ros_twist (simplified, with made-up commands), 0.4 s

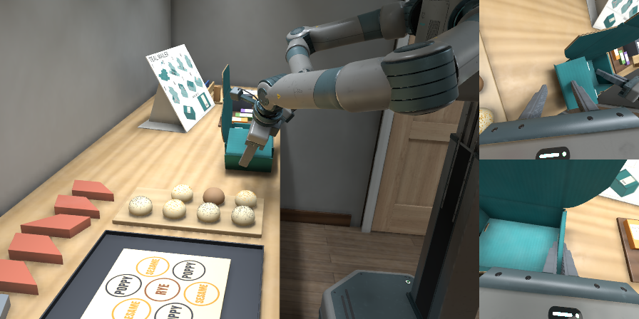R 593 -106 28, 61 -1 -79, -2 -100 1, 9. L 603 172 86, 23 -57 -79, -17 -82 55, 62. Base. Camera 581 1233 489, 4 -93 -37, -100 -6 5

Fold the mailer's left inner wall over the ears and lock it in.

right_twist: {linear: {x: 0.000, y: 0.000, z: 0.000}, angular: {x: 0.00, y: 0.00, z: 0.00}}
right_gripper: {position: 0.000}
left_twist: {linear: {x: 0.000, y: -0.003, z: 0.001}, angular: {x: -0.01, y: 0.01, z: -0.02}}
left_gripper: {position: 0.062}
cmd_vel: {linear: {x: 0.000, y: 0.000}, angular: {z: 0.000}}
